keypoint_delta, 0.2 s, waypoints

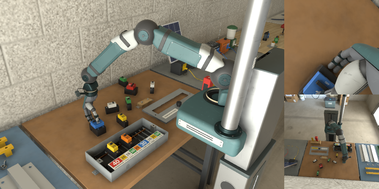R -224 736 1002, 39 80 -46, -52 60 60, 55, tips 15 11 124, 21 81 125, 4 82 126. Base. Camera 1588, 1 50 86, 100 -2 0

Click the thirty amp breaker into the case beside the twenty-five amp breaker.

R500500500502497497498503503t500500500i500501500m500501500 B500500500
